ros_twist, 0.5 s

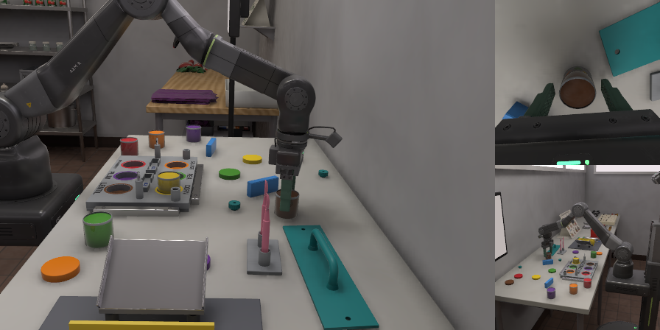R 698 -138 901, 0 0 -100, -26 -97 0, 72. Base. Camera 558 -970 1268, 6 94 -33, 100 -5 4

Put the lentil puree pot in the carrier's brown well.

twist: {linear: {x: -0.001, y: 0.001, z: 0.013}, angular: {x: 0.00, y: 0.00, z: 0.00}}
gripper: {position: 0.048}
cmd_vel: {linear: {x: 0.000, y: 0.000}, angular: {z: 0.000}}
